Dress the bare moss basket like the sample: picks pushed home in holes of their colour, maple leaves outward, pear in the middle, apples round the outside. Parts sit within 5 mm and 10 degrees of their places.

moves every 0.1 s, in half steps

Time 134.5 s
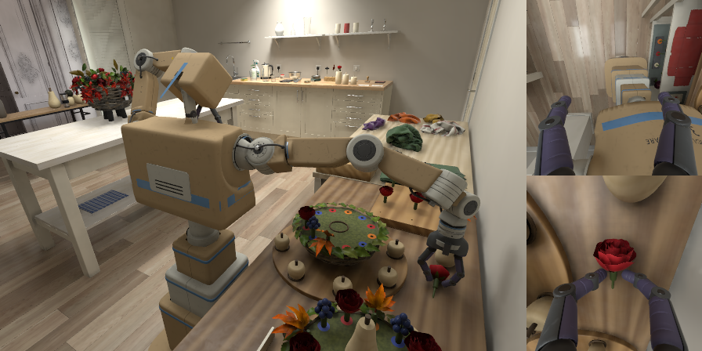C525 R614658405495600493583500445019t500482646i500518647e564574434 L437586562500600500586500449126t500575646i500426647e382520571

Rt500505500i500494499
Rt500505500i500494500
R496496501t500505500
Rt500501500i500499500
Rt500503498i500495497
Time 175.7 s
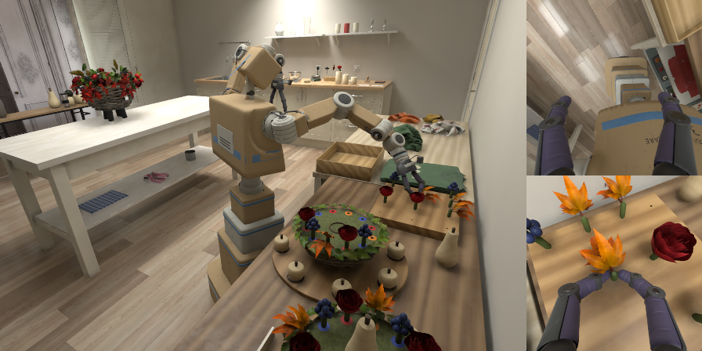C525 R650650510530576442411500454010t500486646i500512647e579569568 L517586649500600500548500412126t500575646i500426647e474520684

Rt500501499i500496498
Rt500506497i500489495
Rt500511495i500483491
Rt500513494i500481491
hold
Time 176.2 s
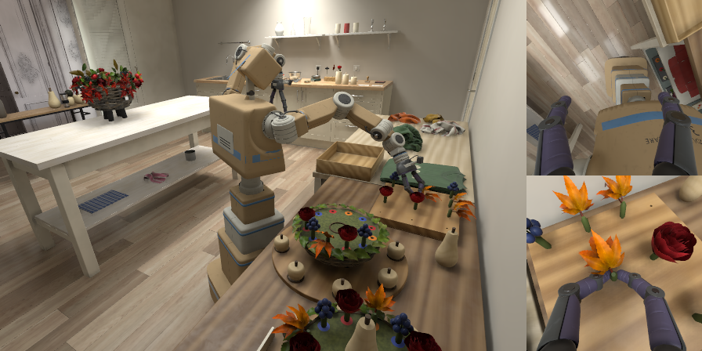C525 R650650510530576442411500454006t500488645i500510646e579569568 L517586649500600500548500412126t500575646i500426647e474520684

R498496502t500512495
hold
hold
hold
R496486501
R496472501
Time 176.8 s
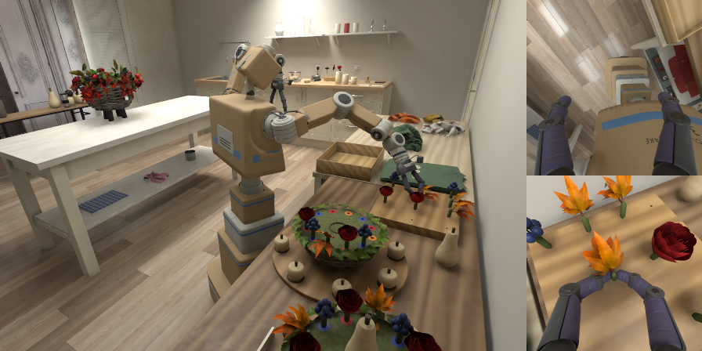C525 R650649511530576442411500454005t500489645i500510646e579569568 L517586649500600500548500412126t500575646i500426647e474520684

R496452501
R495434497
R486422488
R474416476
R459414458
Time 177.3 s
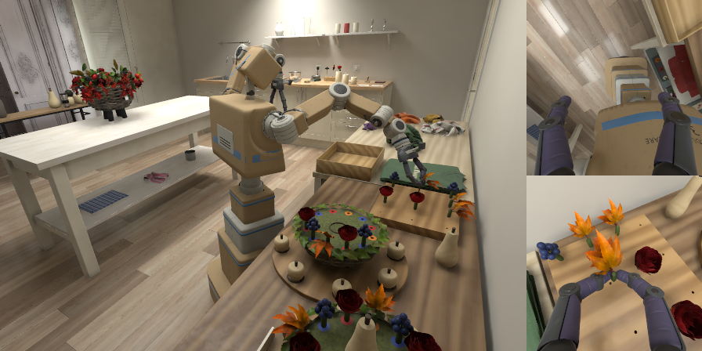C525 R648632508531576442411500454004t500489645i500509646e575558569 L517586649500600500548500412126t500575646i500426647e474520684

R443420440e474440492
R429440427e478446488
R421462418498500500500e485460484
R416478413
R414486409
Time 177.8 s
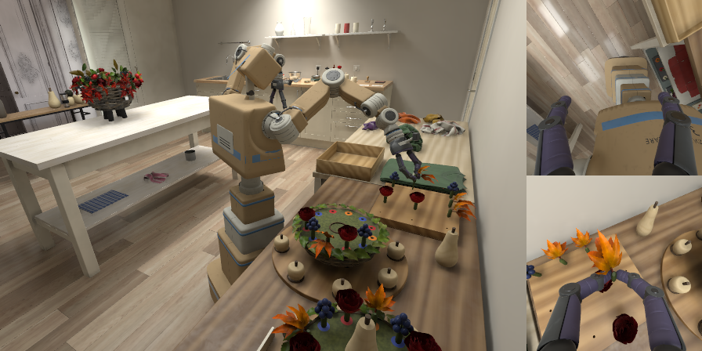C525 R630619489531575442412500453003t500489645i500509646e570545566 L517586649500600500548500412126t500575646i500426647e474520684

R412488407500500500500
R414490409e505470446
R414490409e505468434
R412490407498500502500e504468426
R412490409
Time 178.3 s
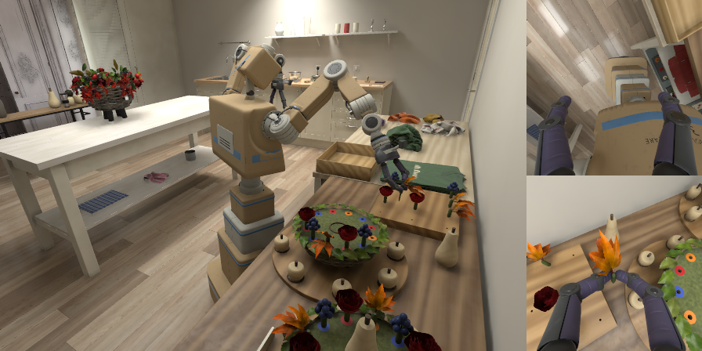C525 R607617464531575442412500453002t500489645i500508646e570536551 L517586649500600500548500412126t500575646i500426647e474520684

R412490409
R414490411500500500500t500509496i500487494
R414492411t500507498i500490496e474470395
R417496415
R419504418t500507497
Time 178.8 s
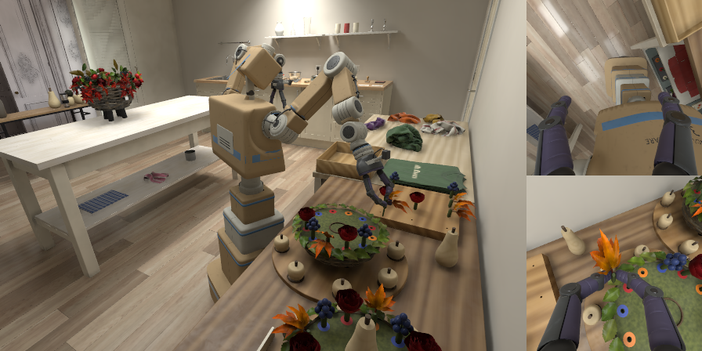C525 R585616440531576443412500452003t500489645i500508646e565528523 L517586649500600500548500412126t500575646i500426647e474520684

R436514434498498500500i500489495
R454522453e500522437
R471518474e510524464
R486512490e509516482
Re505508493
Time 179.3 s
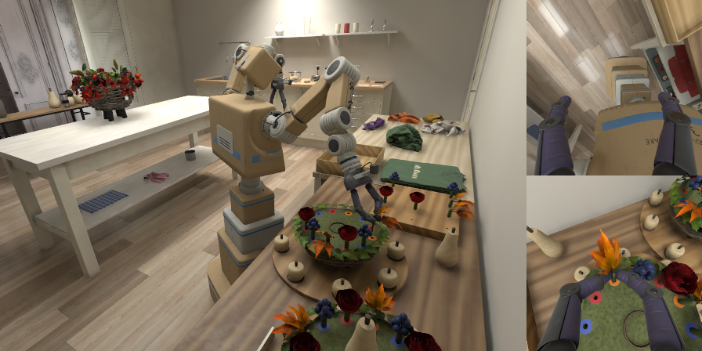C525 R574621428531576443413500452002t500490645i500508646e564531508 L517586649500600500548500412126t500575646i500426647e474520684

hold
hold
R499504496500510498500
R501510494500516498500
R502514498500512500500
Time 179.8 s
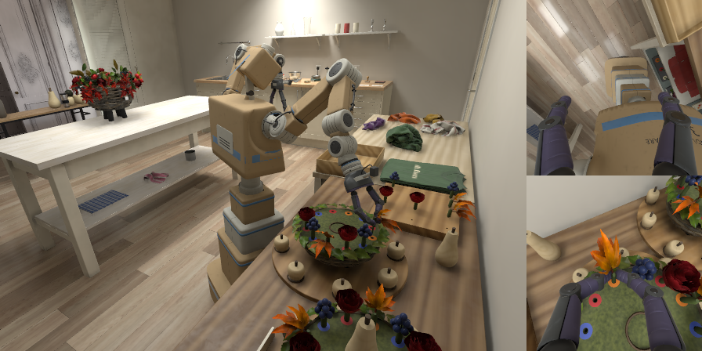C525 R574623427529575441410500457002t500490645i500508646e566533509 L517586649500600500548500412126t500575646i500426647e474520684

R498514500
hold
hold
hold
hold
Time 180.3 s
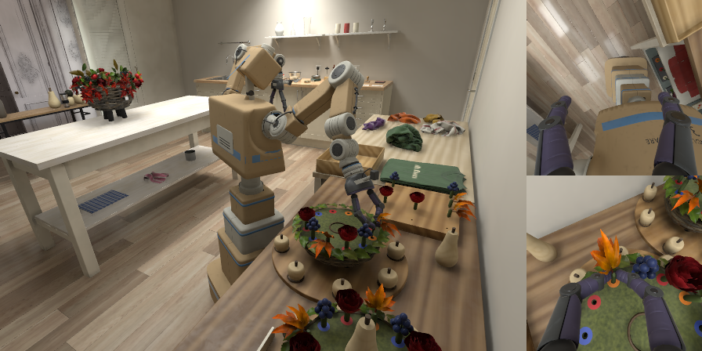C525 R574625427527575440409500459002t500490645i500508646e567535509 L517586649500600500548500412126t500575646i500426647e474520684

R498514502
R496528503500502500500
R496532501
R496530501
R498522500
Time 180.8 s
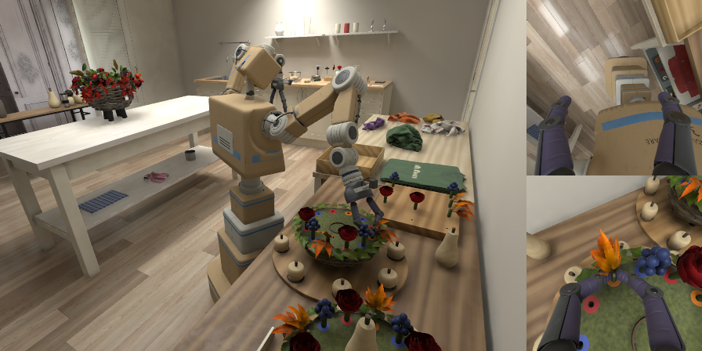C525 R574632427527575439409500459002t500490645i500508645e570539506 L517586649500600500548500412126t500575646i500426647e474520684

R498516500t500507497
Rt500508497i500487495
R498512500t500509496i500485493
Ri500483493
Rt500508497
R500510500i500484493
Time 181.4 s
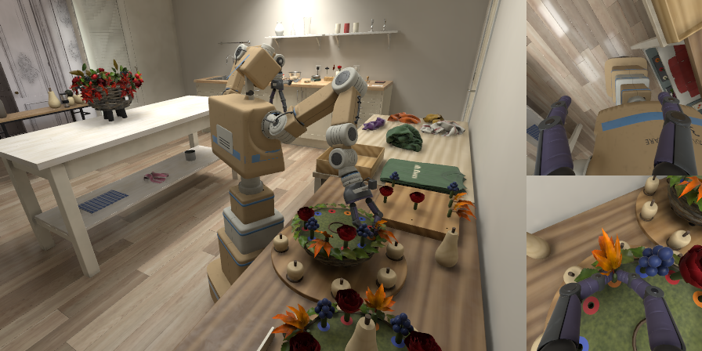C525 R574632427526575439409499460000t500492643i500509645e570540506 L516586649500600500548500412126t500575646i500426647e474520684

R500502500
R500492502
R500490502
hold
hold
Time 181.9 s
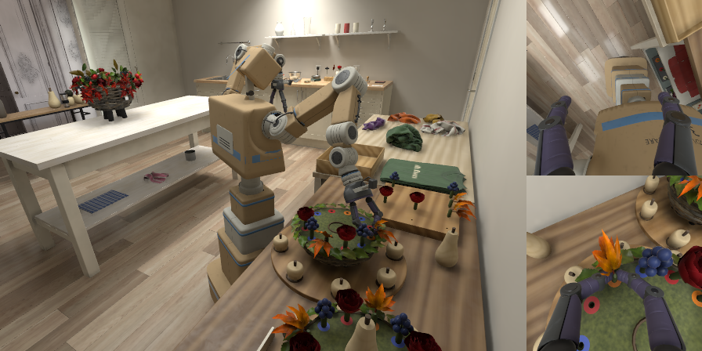C525 R574632427526576440408500460001t500491644i500509646e570539506 L517586648500600500548500412126t500575646i500426647e474520684

Rt500507497i500485493
Rt500503499i500494498
Rt500499500i500501500
Rt500497500i500503500
Rt500495500i500504500
R498494500t500494501i500505500
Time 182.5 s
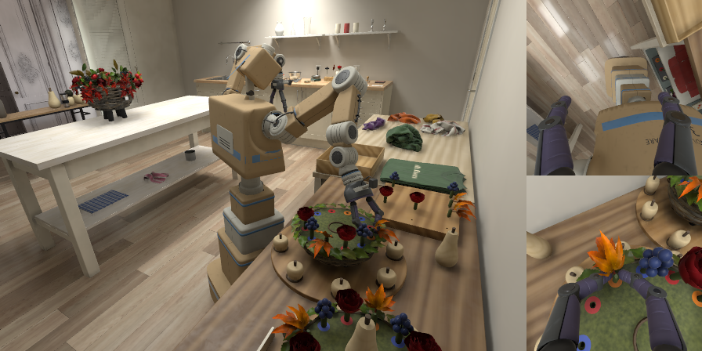C525 R574631428526575440409500460009t500488644i500514646e570539507 L517586649500600500548500412126t500575646i500426647e474520684

Rt500493502i500505500
Rt500492502
Rt500492502i500502500
R495494505t500494501
R492490513i500502500
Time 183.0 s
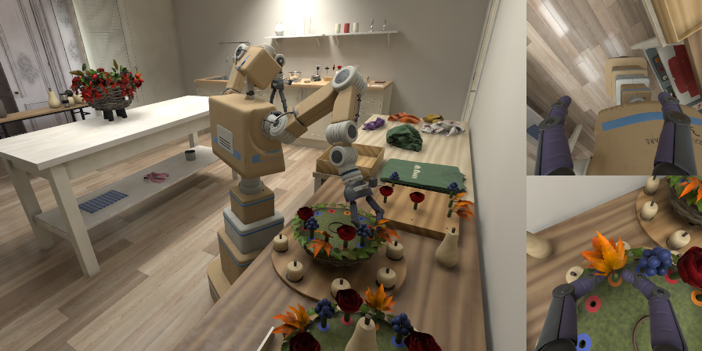C525 R574631428526575440409500459023t500479646i500518647e570538507 L517586649500600500548500412126t500575646i500426647e474520684

R490482528t500500499
R493476544500498500500t500501500i500502500e491476534
R514478562502494500500
R541486576502490500500t500501500
R565494586502486502500
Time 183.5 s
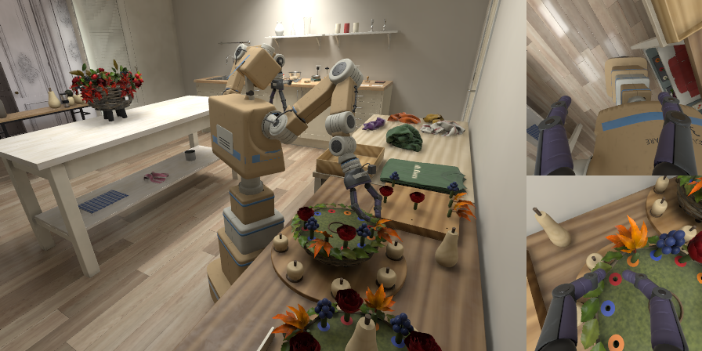C525 R580627443530576442411500455024t500479646i500520647e570534519 L517586649500600500548500412126t500575646i500426647e474520684

R578500592502482502500
R583506594502482502500e516516597
R587510597502482500500e510522598
R585512595504482499500
R585512595504482501500
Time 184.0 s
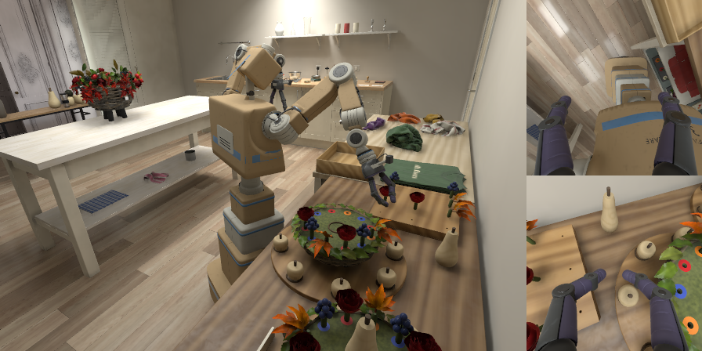C525 R603630469538577449419500441024t500480646i500520647e574539545 L517586649500600500548500412126t500575646i500426647e474520684

R587512597502482502500
R585512597502482500500e492528572
R583514596502482500500e489524559
R580514592502482500500
R568528578502484502500
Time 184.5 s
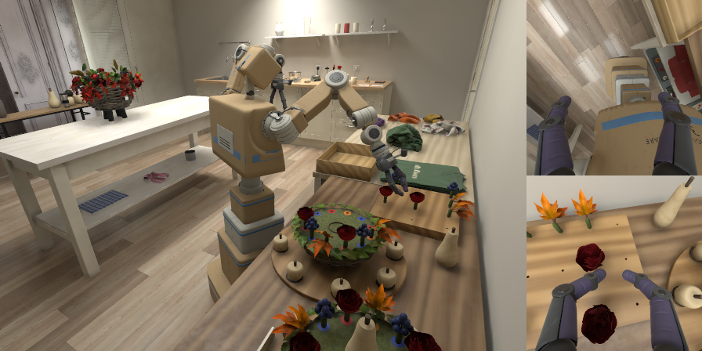C525 R626635494544578456430500429024t500480646i500520647e572547564 L517586649500600500548500412126t500575646i500426647e474520684

R548540557502488500500
R528544534
R511538514
R501524504500498500500
hold
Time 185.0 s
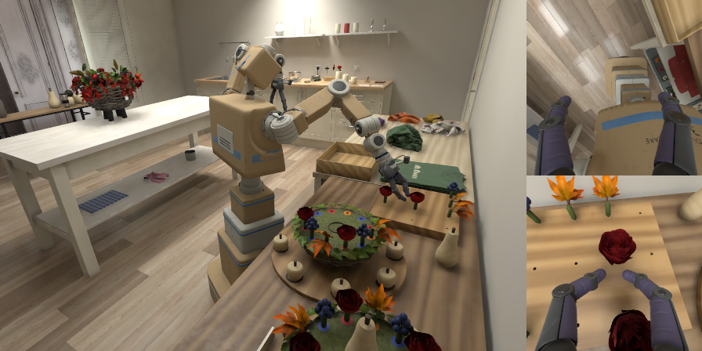C525 R632645501546579458433500426024t500480646i500520647e575556568 L517586649500600500548500412126t500575646i500426647e474520684

hold
hold
hold
R507502491
R515508481
R524514474
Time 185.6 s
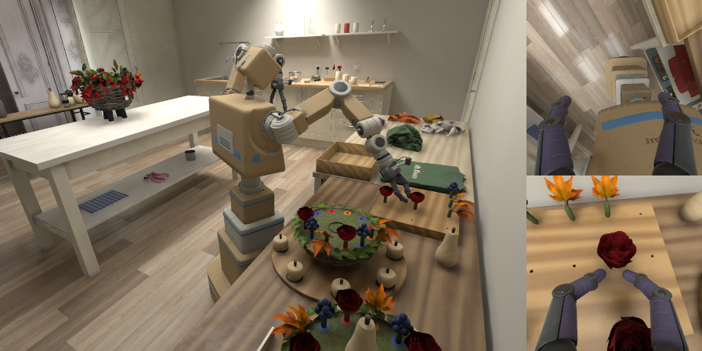C525 R633646499546579459433500426024t500480646i500520647e577557566 L517586649500600500548500412126t500575646i500426647e474520684

R526516473t500505500i500495500e525518465
R523514478
R516508485i500495500
R507502493t500505500i500495500
Ri500495500
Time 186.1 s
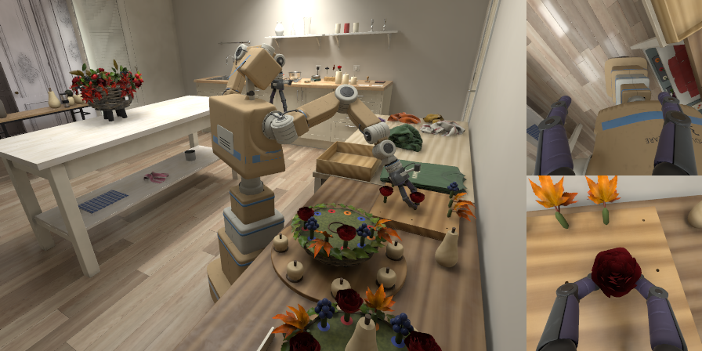C525 R639649494545579459433500426013t500485646i500514647e581561560 L517586649500600500548500412126t500575646i500426647e474520684

Rt500505500i500495500
Rt500501500i500498499
R498494500t500505498i500491496
R498486500t500510495i500484492
R496472501t500513494i500481491
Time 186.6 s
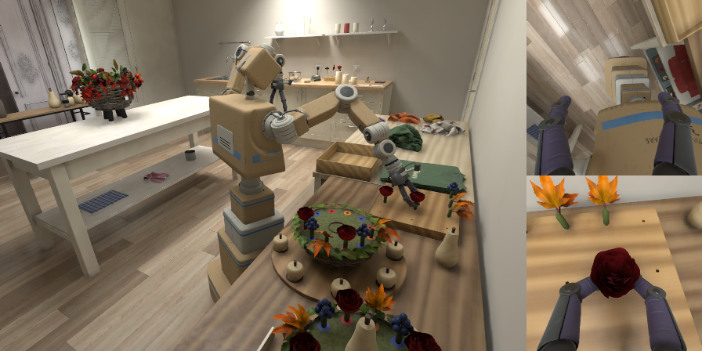C525 R639649494546579459433500426007t500488646i500512646e581560560 L517586649500600500548500412126t500575646i500426647e474520684

R494452501
R491436495
R474434480500502500500
R455440463500504500500
R432448442500506500500e485448470
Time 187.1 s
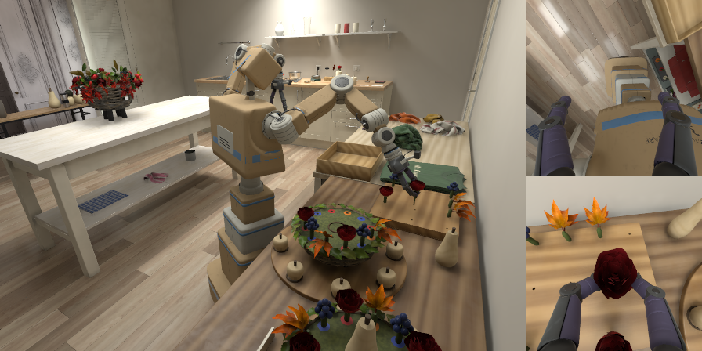C525 R634634489545579458432500427005t500489645i500510646e576550559 L517586649500600500548500412126t500575646i500426647e474520684

R413456429500506500500
R404462421500508500500
R403464419500508500500
R401462417500508500500e480450428
R401462419500508500500e473448421
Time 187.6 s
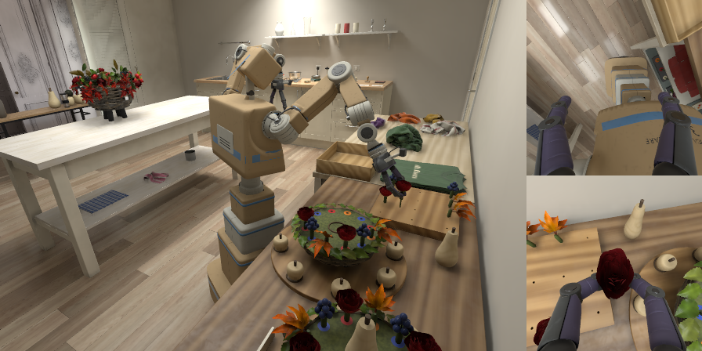C525 R610624469543578455428500431004t500490645i500509645e572536544 L517586649500600500548500412126t500575646i500426647e474520684

R399462417500508502500e466452418
R401464419500508502500e463460421
R401470419500508500500e458468420
R408480424498508500500e461476421
R425498439e479494433
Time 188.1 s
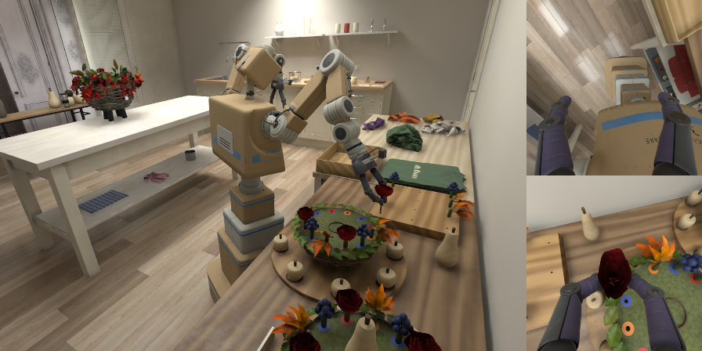C525 R584617447540579453423501436003t500490645i500509645e561525522 L517586649500600500548500412126t500575646i500426647e474520684

R446514456498504500500e505516446
R470518477e515522467
R484514488t500511495i500485494
R494506499500502500500
hold
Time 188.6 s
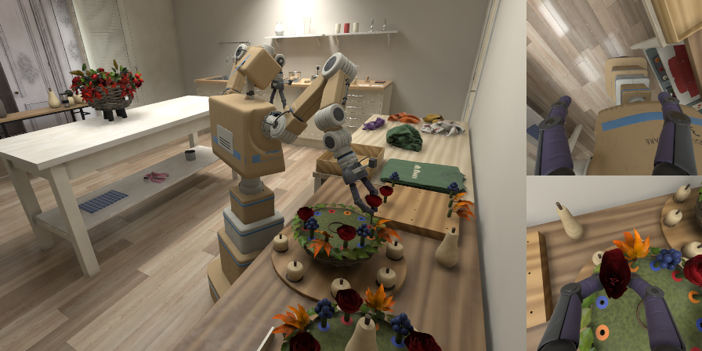C525 R577621441538579452422500438002t500490645i500509645e562528513 L517586649500600500548500412126t500575646i500426647e474520684

hold
R498496500
R498498500
R498504498
R500510498
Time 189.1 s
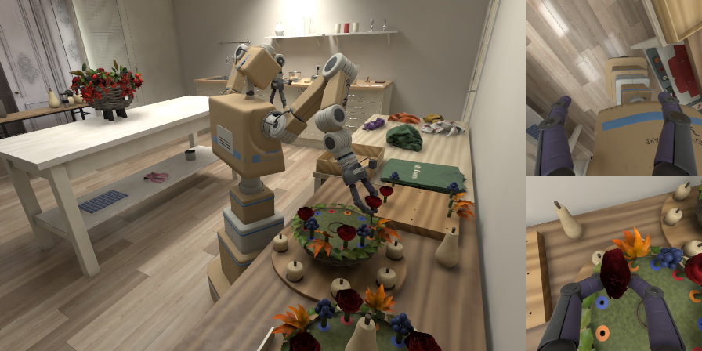C525 R577622441538579452421500438002t500490645i500509646e562529512 L517586649500600500548500412126t500575646i500426647e474520684

R500512498
R498512500
R496508501
hold
hold
hold
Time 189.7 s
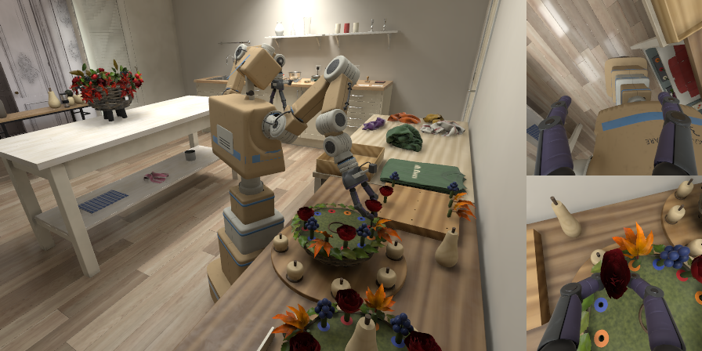C525 R577625440538579452421500438002t500490645i500509646e564530510 L517586649500600500548500412126t500575646i500426647e474520684

R498512502
R498526500
R498534498
R498530498
R498522500
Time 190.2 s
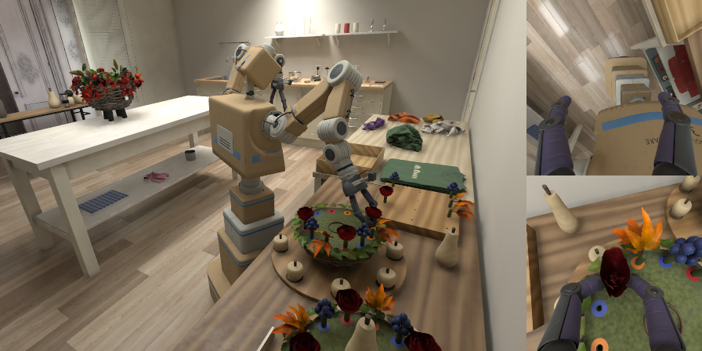C525 R577631440538579452422500438002t500491645i500509645e566534506 L517586649500600500548500412126t500575646i500426647e474520684

R498514500
R498514500
hold
hold
R498500500
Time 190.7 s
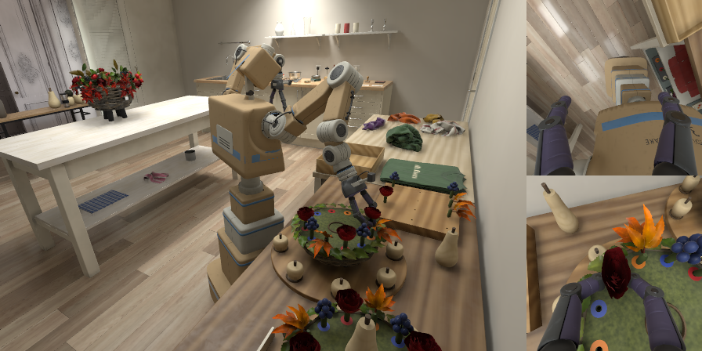C525 R577632440539578451422500438001t500492644i500509645e566535506 L516586649500600500548500412126t500575646i500426647e474520684

R496488503
R498488500
hold
Rt500511495i500484492
hold
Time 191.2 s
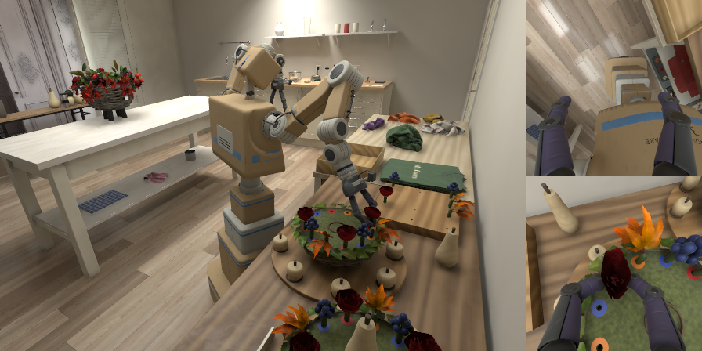C525 R577631440538579452421500438002t500491645i500509646e566534507 L517586649500600500548500412126t500575646i500426647e474520684

Rt500508496i500487494
Rt500503499i500496498
Rt500499500i500501500
Rt500497500i500503500
Rt500495500i500504500
Rt500493500i500507500
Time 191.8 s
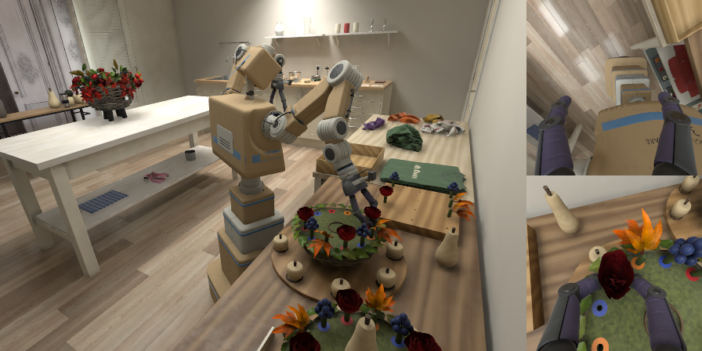C525 R577631440538579452422500438010t500487645i500513646e566534507 L517586649500600500548500412126t500575646i500426647e474520684

R496498503t500495501i500505500
Rt500497501
hold
R493494505t500499500
R486488512t500497500i500502500
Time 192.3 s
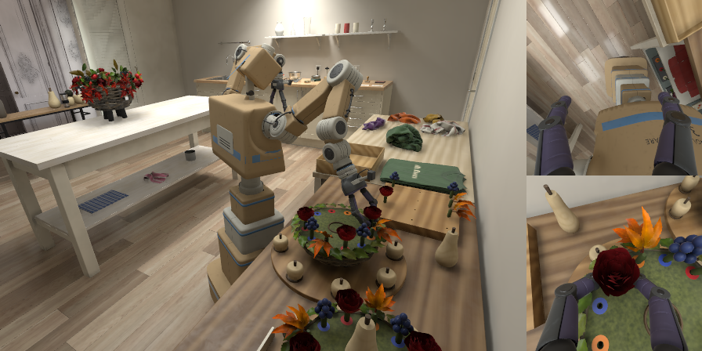C525 R577630441538579452421500438018t500482646i500517646e566534507 L517586649500600500548500412126t500575646i500426647e474520684

R480482524
R473474533e479472522
R475456531500498500500
R484438525
R508426521500492498500
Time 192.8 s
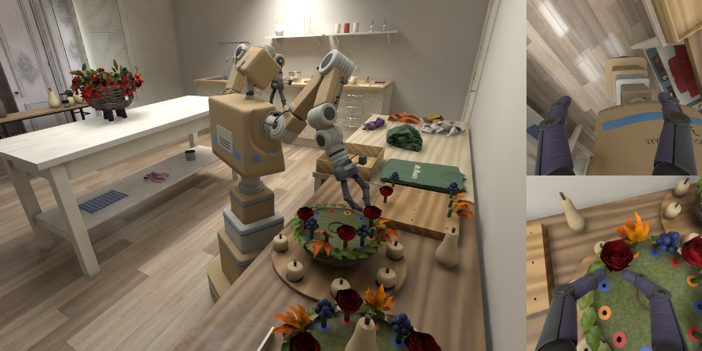C525 R572619448539578452422500437023t500480646i500519646e560526515 L517586649500600500548500412126t500575646i500426647e474520684

R536424522498482498500
R565450526495472497500
R586486530495466495500
R597518533495462493500e518516485
R599540534494460491500e523524466
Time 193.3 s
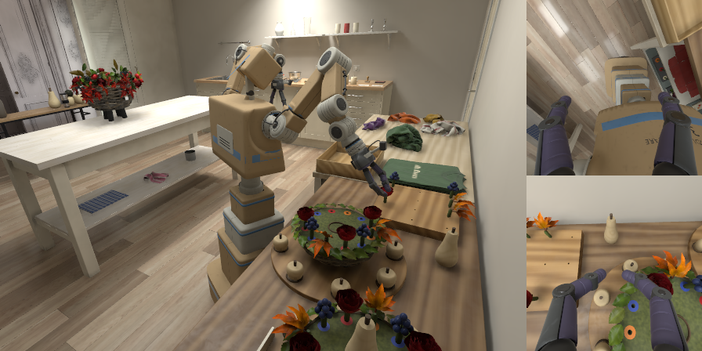C525 R594614456555575462443500418023t500480646i500519646e560524523 L517586649500600500548500412126t500575646i500426647e474520684

R597548535494460489500
R599550536496458488500
R599550534496460490500
R601552534496458490500
R601552534498458488500e529556444
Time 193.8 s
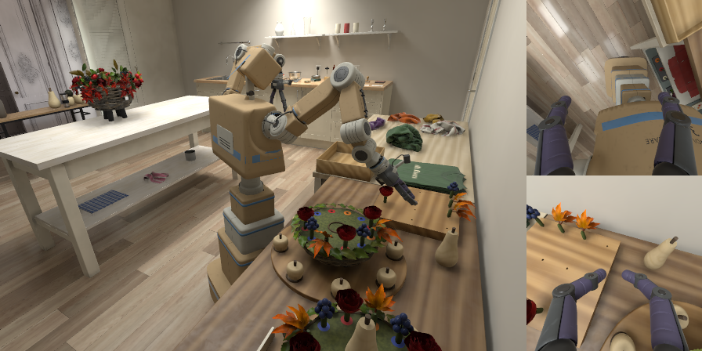C525 R622629466571569484478499402023t500480646i500519646e569536511 L517586649500600500548500412126t500575646i500426647e474520684

R599550534500460488500e525562443
R601550534500460488500e526572447
R597550533500462488500e524578449
R588544528500464490500e518580450
R577538526501468492500
